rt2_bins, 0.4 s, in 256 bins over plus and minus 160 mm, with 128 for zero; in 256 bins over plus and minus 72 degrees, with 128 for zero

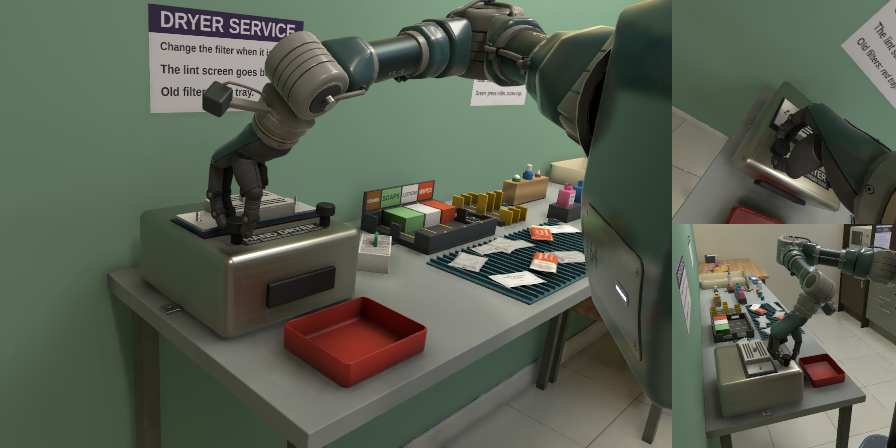R 472 -283 144, 0 -1 -100, 82 -57 1, 24, tips 15 24 124, 24 63 125, 6 64 125, -10 43 56, -22 42 51. Base. Camera 221 382 372, 17 -94 -30, -98 -20 8

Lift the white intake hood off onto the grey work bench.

0 128 126 150 128 128 128 152 128 125 128 128 136 128 128 136 128 128 126 133 128 126 131 128 128 128
